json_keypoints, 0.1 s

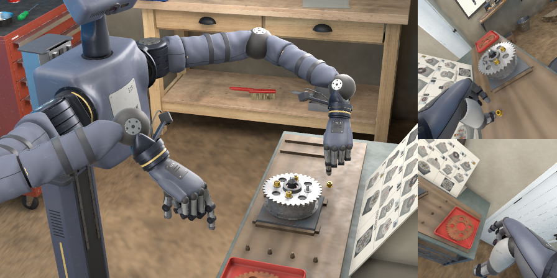R 460 -323 1102, 0 0 -100, 100 0 0, 56, tips 15 -1 125, 15 95 126, 6 44 74, -10 40 65, -22 39 59. L 606 232 940, -1 0 -100, -20 98 0, 10, tips 15 -29 124, 15 -65 126, 7 -43 74, -10 -40 66, -21 -39 60. Base. Camera 939 -1208 1826, -38 79 -48, 91 42 -4
{"right": {"points": [459.3, -323.1, 1222.3, 421.9, -323.1, 1102.1, 497.8, -323.2, 1102.5], "thumb": [15.2, -1.4, 124.6], "index": [14.7, 95.2, 125.6], "middle": [6.3, 43.9, 73.8], "ring": [-9.9, 39.8, 65.5], "little": [-21.7, 38.7, 59.1]}, "left": {"points": [606.8, 232.7, 1059.9, 603.1, 247.1, 939.8, 609.1, 217.3, 939.9], "thumb": [15.0, -28.8, 124.3], "index": [15.1, -64.9, 125.6], "middle": [6.6, -43.4, 74.2], "ring": [-9.8, -40.3, 66.3], "little": [-21.3, -39.3, 60.0]}, "base": [0.0, 0.0, 0.000]}

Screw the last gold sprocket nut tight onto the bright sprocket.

{"right": {"points": [459.1, -323.3, 1222.0, 421.4, -323.3, 1101.9, 497.7, -323.4, 1102.2], "index": [14.8, 95.6, 125.6], "middle": [6.4, 43.6, 73.1], "ring": [-9.9, 39.9, 65.6], "little": [-21.2, 38.4, 58.6]}, "left": {"points": [609.3, 237.6, 1032.7, 606.1, 252.4, 912.7, 612.2, 222.3, 912.7], "thumb": [14.9, -27.9, 124.7], "index": [14.8, -65.1, 125.7], "middle": [6.5, -43.4, 73.8], "ring": [-9.8, -40.2, 65.9], "little": [-21.1, -39.3, 60.1]}}
